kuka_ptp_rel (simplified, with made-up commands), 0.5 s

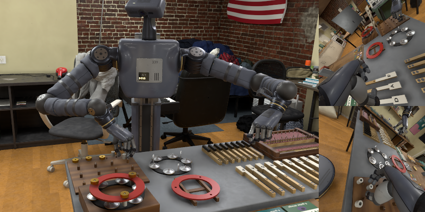R joints 33 48 -49 118 71 -66 -24, 412 -115 30, 0 0 -100, 24 97 0, 24, tips 15 27 124, 24 66 125, 6 67 126, -10 40 66, -21 39 60. L joints 55 63 -46 79 102 -75 -53, 559 385 132, 0 0 -100, -50 87 0, 31, tips 16 -15 107, 16 -79 108, 6 -44 74, -9 -40 66, -21 -39 59. Torso joints 672. Base. Camera 1655 -98 584, -96 9 -27, 9 100 3

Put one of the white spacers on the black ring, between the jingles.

R: PTP_REL {A1 -0.19, A2 0.14, A3 -0.01, A4 0.10, A5 -0.05, A6 0.15, A7 -0.05}
R: GRIP(12.4)
R: SET_thumb({thumb_x -0.1, thumb_y 6.2, thumb_z 0.0})
R: SET_index({index_x 0.0, index_y -5.6, index_z 0.0})
R: SET_middle({middle_x 0.1, middle_y -8.6, middle_z -0.2})
L: GRIP(30.6)
